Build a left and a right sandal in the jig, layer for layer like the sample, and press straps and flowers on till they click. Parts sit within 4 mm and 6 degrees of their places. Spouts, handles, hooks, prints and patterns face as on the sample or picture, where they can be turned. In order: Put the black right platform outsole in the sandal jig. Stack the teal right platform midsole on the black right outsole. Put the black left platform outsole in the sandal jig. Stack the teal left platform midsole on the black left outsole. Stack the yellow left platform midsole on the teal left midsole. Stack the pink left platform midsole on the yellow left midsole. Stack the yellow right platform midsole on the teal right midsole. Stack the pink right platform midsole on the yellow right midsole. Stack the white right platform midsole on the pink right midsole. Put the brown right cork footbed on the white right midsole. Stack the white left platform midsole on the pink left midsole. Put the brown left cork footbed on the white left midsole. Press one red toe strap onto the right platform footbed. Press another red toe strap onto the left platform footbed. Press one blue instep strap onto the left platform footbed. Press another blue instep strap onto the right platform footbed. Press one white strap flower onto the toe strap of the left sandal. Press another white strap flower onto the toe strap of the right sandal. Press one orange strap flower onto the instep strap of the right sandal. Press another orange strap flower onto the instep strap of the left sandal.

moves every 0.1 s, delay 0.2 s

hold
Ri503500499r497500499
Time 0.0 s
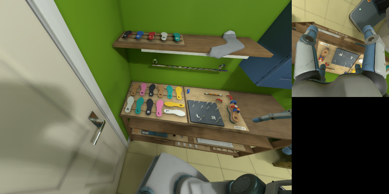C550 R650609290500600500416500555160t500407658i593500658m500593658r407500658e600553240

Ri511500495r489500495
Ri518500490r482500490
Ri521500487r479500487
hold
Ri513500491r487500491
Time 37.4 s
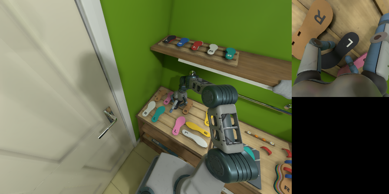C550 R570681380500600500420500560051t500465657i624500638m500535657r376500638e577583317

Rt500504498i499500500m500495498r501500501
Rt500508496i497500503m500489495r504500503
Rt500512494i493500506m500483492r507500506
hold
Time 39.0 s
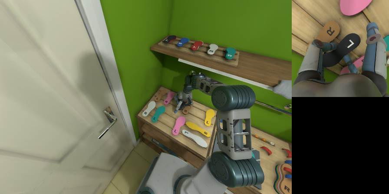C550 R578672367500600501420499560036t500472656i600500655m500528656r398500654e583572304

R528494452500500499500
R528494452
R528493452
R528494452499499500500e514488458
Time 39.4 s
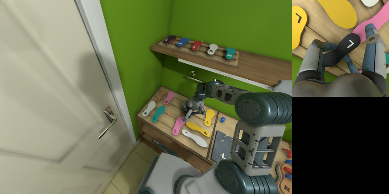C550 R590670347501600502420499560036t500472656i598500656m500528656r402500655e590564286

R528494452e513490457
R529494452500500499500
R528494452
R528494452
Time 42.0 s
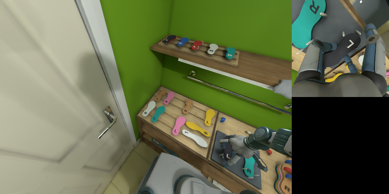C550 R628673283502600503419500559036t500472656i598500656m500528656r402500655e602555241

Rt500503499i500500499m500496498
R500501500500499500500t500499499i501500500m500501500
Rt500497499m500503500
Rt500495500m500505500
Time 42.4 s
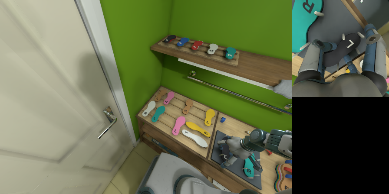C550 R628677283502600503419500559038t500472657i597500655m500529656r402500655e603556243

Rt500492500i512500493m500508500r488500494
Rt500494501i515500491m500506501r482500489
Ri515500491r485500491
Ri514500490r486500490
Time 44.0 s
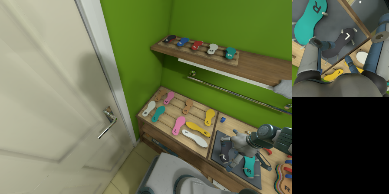C550 R625662285503600504419500558049t500466657i624500638m500533657r376500639e596552233

R454504529m500501500
R454505529
R454506530500501501500
R454506530
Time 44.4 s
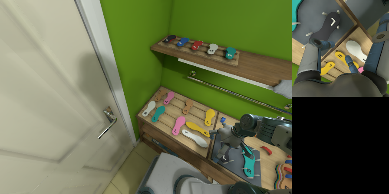C550 R607662296502600502419500558051t500464658i624500638m500535658r376500638e594552241

R454505529
R454505529
R453505530499500501500e488507535
R454505530
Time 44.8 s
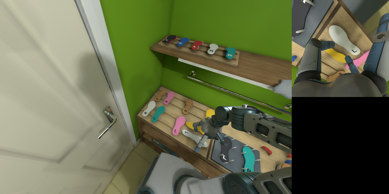C550 R587664309502600502419500559052t500464658i624500638m500535657r376500638e590553255

R455506528
R454506530
R453505530
R454505529
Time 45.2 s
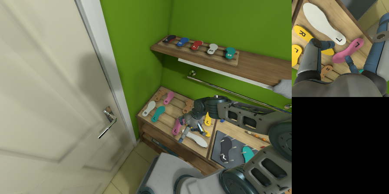C550 R567667321502600501420501559052t500465658i624500638m500535657r376500638e582556270

R454505529500500501500
R454505529
R454505529
R455505529
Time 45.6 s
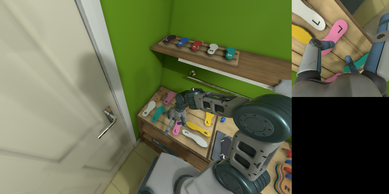C550 R547669334501600500420501560052t500464658i624500638m500535657r376500638e571561285

R457505528e473516526
R465504523500500501500e479515521
R475503516
R487502509
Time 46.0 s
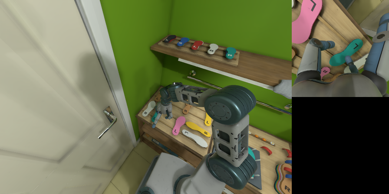C550 R528671346501600500420501560052t500465658i624500638m500535657r376500638e559567296

R495501503
hold
hold
hold
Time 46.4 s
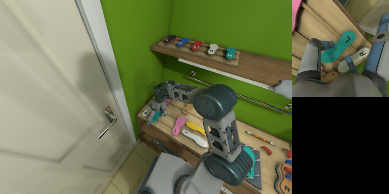C550 R523672349500600500420500560052t500465658i624500638m500535657r376500638e557569299

R500507501
R501515501
R501519501
R500518500
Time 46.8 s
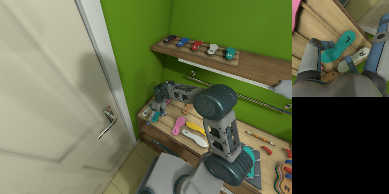C550 R523674350500600500420500560052t500465658i624500638m500535657r376500638e556570300

R500514500
R500509500
hold
hold
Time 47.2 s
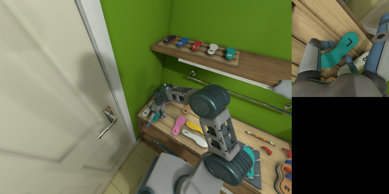C550 R523681350500600500420500560052t500465658i624500638m500535657r376500638e555572302

Rt500511500m500489500
Rt500505498i499500501m500494498r501500501
Rt500510496i495500504m500486495r506500505
Rt500513494i493500506m500481492r507500506
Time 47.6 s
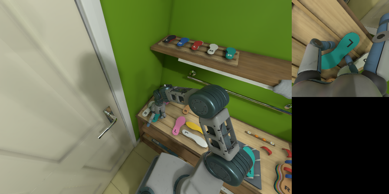C550 R523681350500600500420500560040t500471658i624500638m500530657r376500638e555572302

Rt500513496r507500506
Ri493500505m500484494r507500505
Rt500510497i493500505r507500505
Ri493500505r507500505
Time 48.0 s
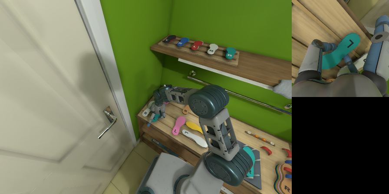C550 R523681350500600500420500560034t500474656i617500644m500527656r383500644e555572302

Ri493500505r507500505
R501494499i493500505r507500505
R504484497i493500504m500485494r507500505
R514478491501500500500i493500504r507500504
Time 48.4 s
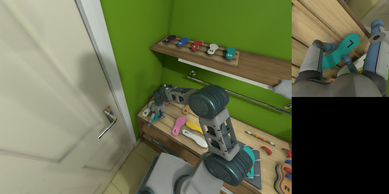C550 R523680350500600500420500560032t500475656i609500650m500526656r391500650e555572301

R529480482t500509497i492500504r504500502
R540486474
R544491471500500499500i495500503r502500501
R545494470t500509496m500486494r503500502
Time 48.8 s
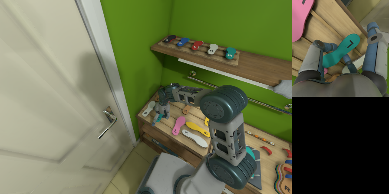C550 R534672343500600501420499560030t500475656i600500654m500524656r397500653e564565292

R546495470500500499500
R547494470
R547494470500500499500i499500500m500486494r500500499
R546494470
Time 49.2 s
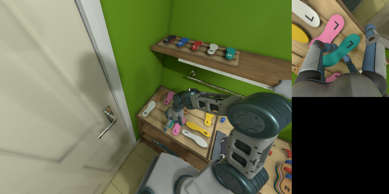C550 R554670330501600502420499560029t500476656i598500656m500524656r400500655e576559278

R546495470500500499500
R546495471r503500501
R546494471500500499500
R546494470
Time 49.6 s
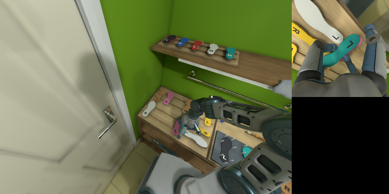C550 R574668317502600503419499559029t500476656i597500656m500524656r400500654e586555263

R546495470500500499500
R546495470
R546495470500500499500
R546495470
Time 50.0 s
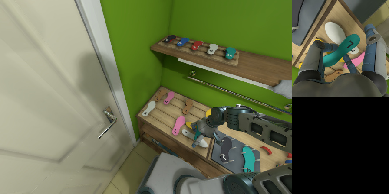C550 R594665305502600504419500559028t500476656i597500656m500524655r402500655e593553248

R546496471501500499500
R546498470
R546500470
R540502474500500499500
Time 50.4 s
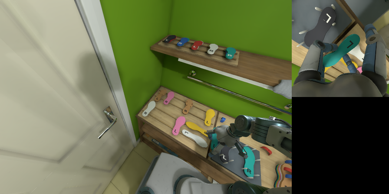C550 R614664292503600505419499559028t500476656i597500656m500523655r402500655e595552236

R531503481
R519502488
R509500495
hold
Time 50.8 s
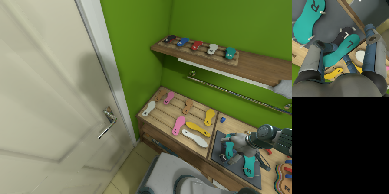C550 R627665283503600505419499559028t500476656i597500656m500523655r402500655e597553233

R500500500
hold
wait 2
R500505501500502500500
R499511501500503500500
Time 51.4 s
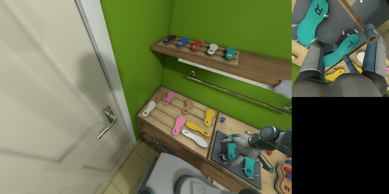C550 R628665283504600505419500559028t500476656i597500656m500523655r402500655e597553233

R499514501e507504506
R500514500500501500500e507504506
R500515499
R500516501
